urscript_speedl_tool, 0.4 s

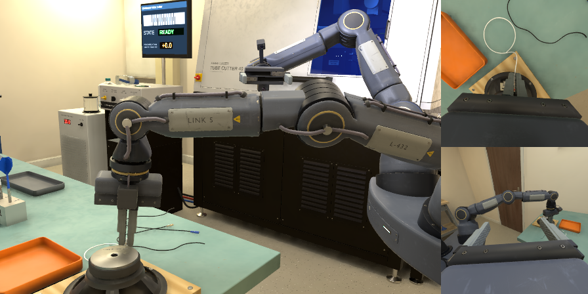R 126 57 1090, 0 7 -100, -100 -1 0, 110. L -167 322 676, -10 99 3, 99 9 14, 3. Camera 389, 0 22 98, 100 -1 0

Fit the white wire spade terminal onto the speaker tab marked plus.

speedl(in_tool([0.000, 0.000, 0.000, 0.00, 0.00, 0.00]), a=5) # right
rq_move(0) # right
speedl(in_tool([-0.016, 0.003, 0.000, 0.01, -0.02, -0.02]), a=5) # left
rq_move(219) # left
